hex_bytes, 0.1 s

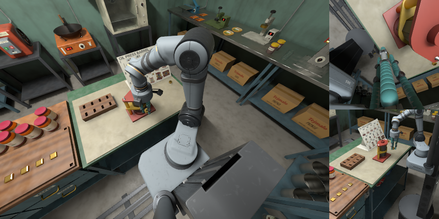R -111 571 375, 0 100 1, -72 -1 70, 29. Base. Camera 747, 0 83 55, 100 0 0

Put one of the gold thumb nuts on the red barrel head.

8BF8C174B7F47ED6B2D76800800800
